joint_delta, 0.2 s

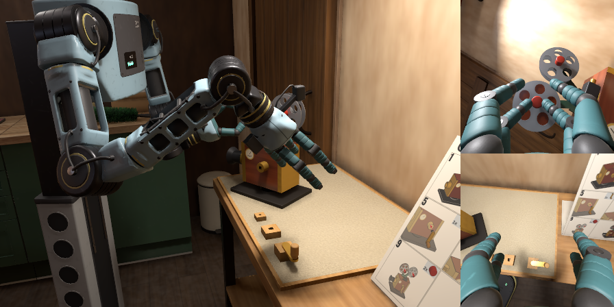R joints 8 24 12 116 42 -89 70, 521 -302 211, 58 27 -77, 42 -91 0, 110, tips 19 -63 131, 19 63 131, -19 63 131, -19 -64 131. L joints 6 14 -75 103 -100 -86 113, 395 20 249, 92 18 34, 39 -32 -87, 37, tips 19 27 131, 19 -26 131, -19 -15 131, -19 15 131. Torso joints 827. Base. Camera 446 -983 456, -9 95 -31, 100 8 -5

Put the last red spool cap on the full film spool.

R500500500500500500500501t500499500i500500500m500500500r500500500 L502517503512507510506499t500500500i500501500m500513495r500487495 B500500500
